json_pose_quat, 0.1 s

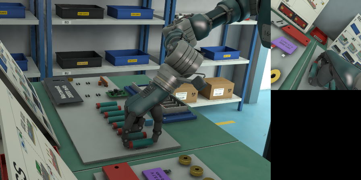R 649 149 29, 1 1 -100, 100 -3 1, 40, tips 15 9 124, 15 84 126, 6 44 71, -10 40 64, -21 39 58. Base. Camera 987 770 419, -42 -84 -35, -90 43 7
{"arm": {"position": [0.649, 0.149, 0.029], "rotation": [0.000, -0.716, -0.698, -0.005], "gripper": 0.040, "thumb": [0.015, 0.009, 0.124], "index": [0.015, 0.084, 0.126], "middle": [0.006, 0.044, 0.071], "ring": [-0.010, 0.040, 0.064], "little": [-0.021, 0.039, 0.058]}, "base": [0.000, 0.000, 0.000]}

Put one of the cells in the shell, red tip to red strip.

{"arm": {"gripper": 0.025, "thumb": [0.016, 0.028, 0.122], "index": [0.016, 0.066, 0.124], "middle": [0.006, 0.044, 0.068], "ring": [-0.010, 0.040, 0.061], "little": [-0.020, 0.039, 0.055]}}
